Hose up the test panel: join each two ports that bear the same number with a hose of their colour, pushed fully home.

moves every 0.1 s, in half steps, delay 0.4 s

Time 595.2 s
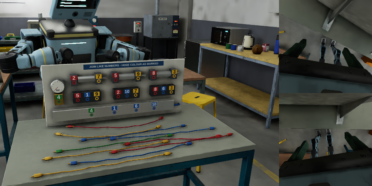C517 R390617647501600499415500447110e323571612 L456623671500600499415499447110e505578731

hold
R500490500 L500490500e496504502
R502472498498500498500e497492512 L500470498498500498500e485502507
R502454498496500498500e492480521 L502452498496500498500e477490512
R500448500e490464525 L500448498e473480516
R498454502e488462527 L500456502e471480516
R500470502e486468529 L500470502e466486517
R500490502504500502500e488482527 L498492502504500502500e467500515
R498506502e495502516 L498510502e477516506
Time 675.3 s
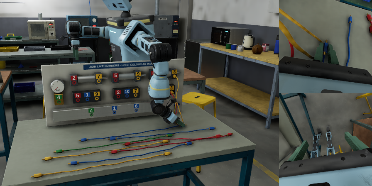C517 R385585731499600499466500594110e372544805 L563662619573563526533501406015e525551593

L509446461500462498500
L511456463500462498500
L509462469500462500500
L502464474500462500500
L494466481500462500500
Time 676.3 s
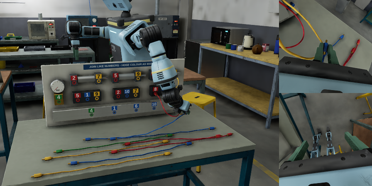C517 R385585731499600500466500594110e372544805 L564635603547565560578500438014e512530591

L461476515500462500500
L456478518500462500500
L452478522500460500500
L452478524500460500500
L452480526500462500500
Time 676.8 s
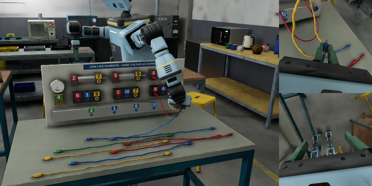C517 R385585731499600500466500594110e372544805 L556628603523565573595500469014e513528592

L453482530500462500500
L457482536500462500500
L467488553500464500500
L480496571500468500500
L501508584500480500500
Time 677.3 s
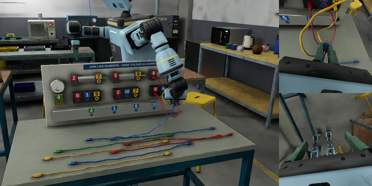C517 R385585731499600500466500594110e372544805 L543622610496565576600500505014e513522593

L520518594500492500500
L515518588
L502512574
L493506558
L491502539500500500500
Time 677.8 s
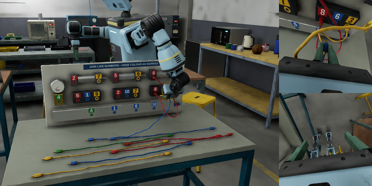C517 R385585731499600500466500594110e372544805 L539621628476565573595500531014e514518594

L494502520
hold
L500500500
hold
hold
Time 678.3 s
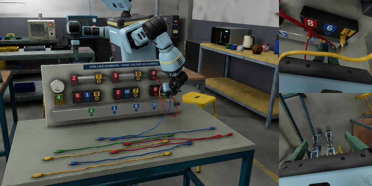C517 R385585731499600500466500594110e372544805 L538624644476565572595500532014e517520594

hold
L500500500
L500500502
L497500510502498500500
L495500516504498502500
L495500516
L495500514502500500500
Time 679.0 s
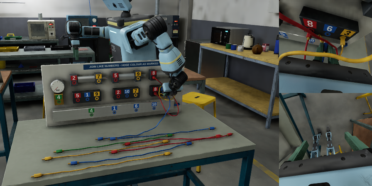C517 R385585731499600500466500594110e372544805 L538624644476565572595500532014e517520594

L495500514
L495500514
L495500514
L495498514502500500500
L497498510
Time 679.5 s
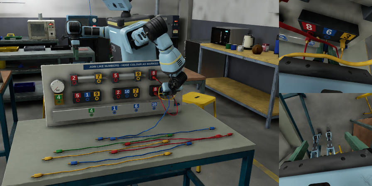C517 R385585731499600500466500594110e372544805 L537624648475563573595500532014e517521594

L497498508502498502500
hold
hold
L492498517504498502500
L487496529508498503500
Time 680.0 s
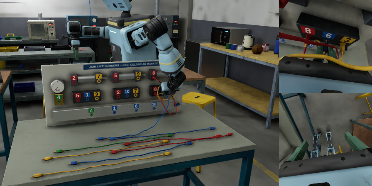C517 R386585731499600500466500594110e372544805 L537624650475563574595500532014e517521594

L487496533510498505500
L485494535510496505500
L485494537510496505500
L485494537510498505500
hold
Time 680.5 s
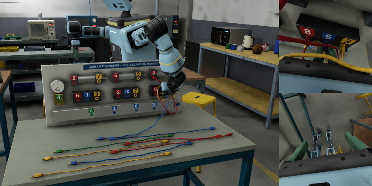C517 R386585730499600500466500594110e372544805 L536624651474562574594500533014e518522594

hold
hold
L485494535
L485494535
L483494539
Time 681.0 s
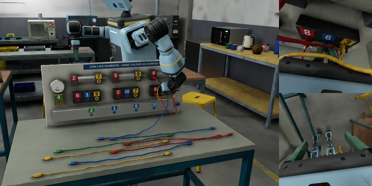C517 R386585730499600500466500594110e372544805 L536624652473561575594501534014e518522594

L482494543
hold
L483494539
L490496523504500502500
L496496506500502500500
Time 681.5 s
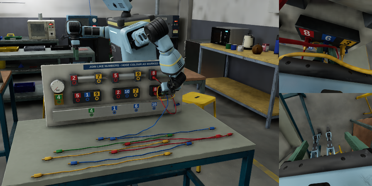C517 R386585730499600500466500594110e372544805 L536624652473561575594500534014e518522594

L500498496498502498500
L503498490498502498500
L503498490498500500500
L503498490498500500500
hold
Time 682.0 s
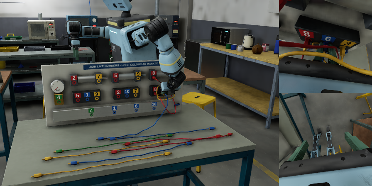C517 R385585731499600500466500594110e372544805 L536624653474562574594500533014e518522594

hold
L501498494500500500512
L500498498
L498498500
L500496496
L504486482
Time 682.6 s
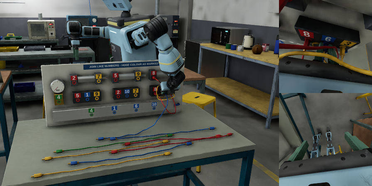C517 R385585731499600499466500594110e372544805 L536624653475563573595500532014e518521594

L507474462500498500500
L494468433500488500500
L468482423500478500500
L448500425500470500500
L435516434500466500500
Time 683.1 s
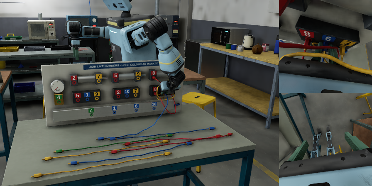C517 R385585731499600499466500594110e372544805 L536622651475563573595500532026e517521594

L429524440500464498500
L427524442498464498500
L427524442498464500500
L427524442498464500500
L423526439498464500500
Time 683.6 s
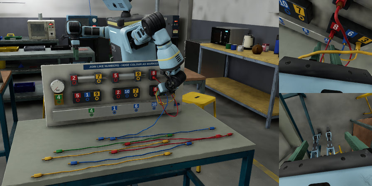C517 R385585731499600500466500594110e372544805 L524621631458563565584500554026e515516595

L419528433500464500500
L406532422500462500500
L495502494502502498500 B500500500
L508498503504516498500
hold
